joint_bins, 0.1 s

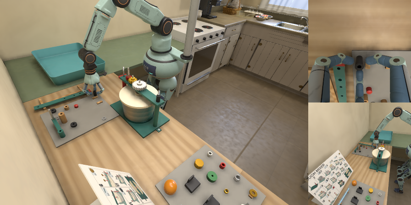R joints 1 50 92 0 31 -62, 533 -10 28, 1 0 -100, 49 87 0, 31, tips 0 -24 132, 21 12 132, -21 12 133. Torso joints 306. Base. Camera 828 817 661, -55 -53 -64, -74 67 7

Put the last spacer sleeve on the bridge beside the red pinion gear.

128 128 128 128 128 128 38 128 128 128 128 128 128 128 128 128 128 128 128 128
